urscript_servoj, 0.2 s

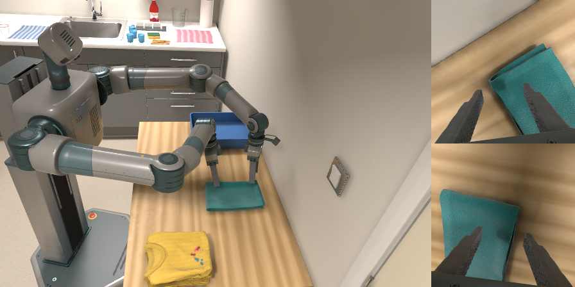R joints 90 4 -97 89 -104 84 -109, 625 88 847, 24 -4 -97, -27 96 -10, 72. L joints 96 19 -109 62 103 -70 34, 788 136 856, 10 -9 -99, -12 -99 8, 69. Torso joints 631. Base. Camera 704 -914 1798, -7 79 -61, 98 16 8
servoj([1.5730, 0.0645, -1.6972, 1.5609, -1.8202, 1.4645, -1.9019]) # right
rq_move(113) # right
servoj([1.6749, 0.3309, -1.8972, 1.0786, 1.8008, -1.2243, 0.5892]) # left
rq_move(117) # left
set_torso([0.631])
set_base([0.000, 0.000, 0.0000])

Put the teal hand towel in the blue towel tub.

servoj([1.5662, 0.0650, -1.7022, 1.5618, -1.8267, 1.4599, -1.8992]) # right
servoj([1.6652, 0.3236, -1.9109, 1.0718, 1.8017, -1.2114, 0.7556]) # left
rq_move(111) # left
